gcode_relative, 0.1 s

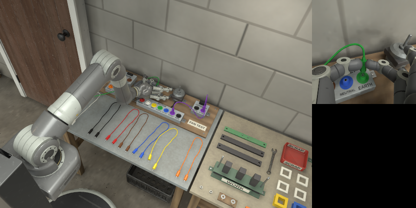R 838 -104 87, 89 -31 -34, -33 -94 0, 5, tips 0 -16 158, 30 95 176, 0 12 160, -30 97 176. Base. Camera -219 -559 1289, 59 25 -77, 46 -89 6

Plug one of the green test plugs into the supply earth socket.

G91 G1 X-3.0 Y1.4 Z-0.2 A0.0 B0.0 C0.0 S0.0
